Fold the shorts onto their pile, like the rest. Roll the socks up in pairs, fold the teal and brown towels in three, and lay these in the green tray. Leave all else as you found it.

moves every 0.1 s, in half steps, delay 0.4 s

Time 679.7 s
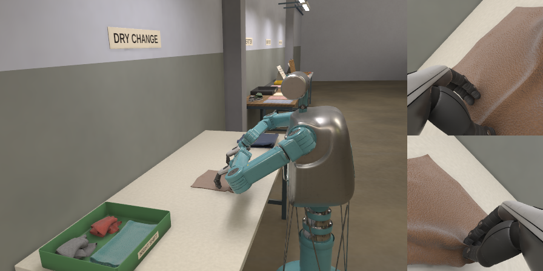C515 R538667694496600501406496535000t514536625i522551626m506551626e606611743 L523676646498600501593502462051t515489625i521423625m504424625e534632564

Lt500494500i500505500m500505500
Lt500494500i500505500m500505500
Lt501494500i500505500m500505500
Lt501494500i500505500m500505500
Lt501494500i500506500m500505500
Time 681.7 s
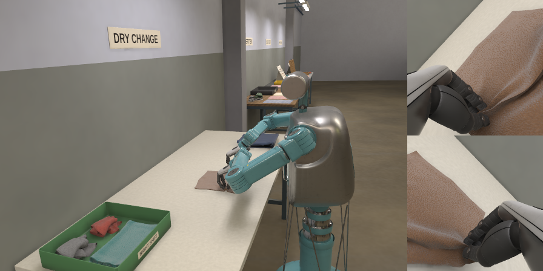C515 R538667694496600501406496535000t514536625i522551626m506551626e606611743 L523676646498600501593502462003t515468625i523451625m504450626e533632564

hold
hold
L500506500
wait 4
L500504500
hold
L499506502
hold
hold
L498504499
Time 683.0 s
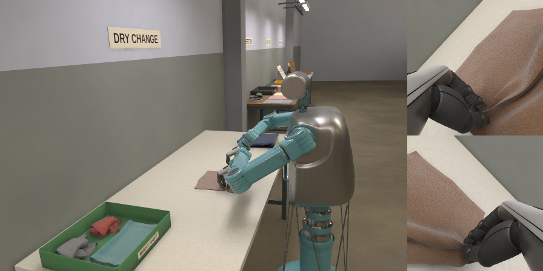C515 R538667694496600501406496535000t514536625i522551626m506551626e606611743 L523676646498600500593502462002t515468625i522451625m507450626e533632564

hold
L498506499
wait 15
L500500500
hold
hold
hold
R500494500 L500504500t503468487i497518491
R501490498 L500506500t502480493i498506497m497502497
R502486497 Lt500499498i499489500m498489500
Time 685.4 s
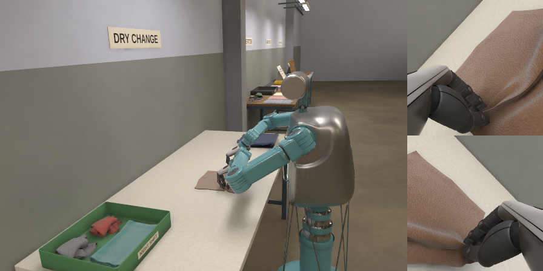C515 R538667694496600501406496535000t514536625i522551626m506551626e606611743 L523676646498600500593502462002t515468625i522451625m507450626e533632564

R502484497 Lt500509500i500481501m499481501
R502480497 Lt501511499i500482500m499485499
R502480497 Lt501512500i500482499m498484499
R502480497 L501504498t500509499i500486498m498488499
R502478497 Lt500507500
R502478497
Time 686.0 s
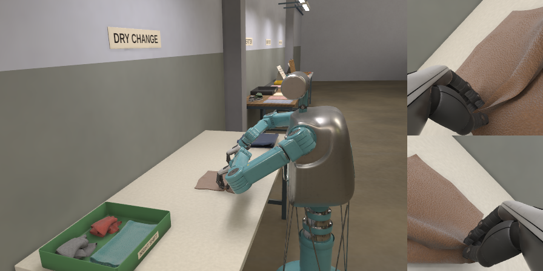C515 R538665693496600501406496535000t514536625i522551626m506551626e606610743 L523676646498600501593502462011t515468624i521442625m505441625e534632564

R503480495 L501502498t500492500i500502501m500500501
R502480497 Lt501479497i500511500m501506500
R502482497 Lt503470492i500518498m501510499
R502486497 L501502498t502475492i500516497m501509498
R499488497 Lt501488496m500506499
